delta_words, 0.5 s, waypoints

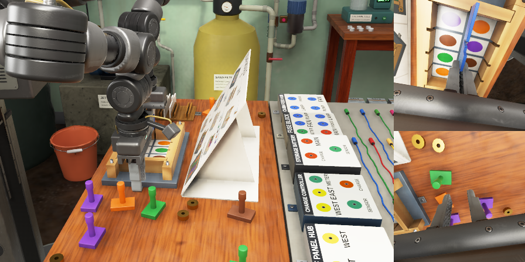R -134 502 754, 0 100 0, -10 0 -100, 29. L -146 526 1047, 0 100 0, -99 0 10, 3. Base. Camera 624, -1 45 89, 100 2 0

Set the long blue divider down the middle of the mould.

R right 0 L down 10 away 1 close 3 B500500500
